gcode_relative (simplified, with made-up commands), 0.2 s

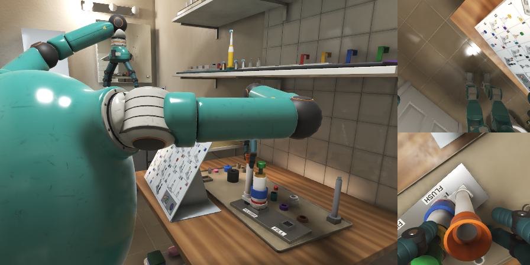R 475 -365 185, 4 2 -100, 96 28 4, 53, tips 0 -35 145, 12 36 146, -12 35 146. L 492 193 443, 0 0 -100, 0 -100 0, 126, tips 0 75 145, 12 -74 147, -12 -74 147. Base. Camera -388 -502 463, 91 35 -21, 36 -93 1

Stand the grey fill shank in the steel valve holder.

T1 G91 G1 X0.0 Y0.0 Z0.0 A0.0 B0.0 C0.0 S59.6
T1 M100 (index) 0.0 -1.6 0.3
T1 M100 (middle) 0.0 0.6 0.3
